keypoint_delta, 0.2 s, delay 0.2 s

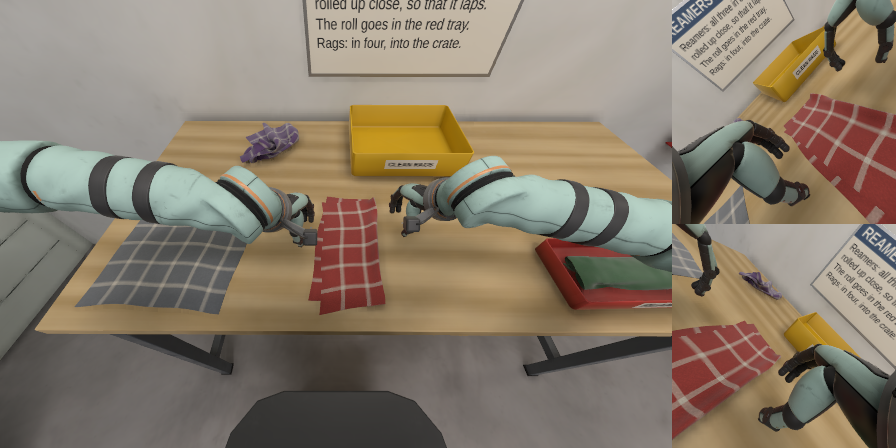R 130 385 310, -11 99 2, -20 -4 98, 46, tips 13 10 104, 18 68 105, 3 69 105. L -62 386 286, 10 99 0, -20 2 -98, 46, tips 13 -10 105, 18 -69 106, 3 -69 105. Base. Head 0 42. Camera 468, 0 79 61, 100 0 0

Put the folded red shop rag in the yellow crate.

R500500499500500492502501502t500500500i500500500m500500500 L497500501501501496500500506t500500500i500499500m500500500 B500500500
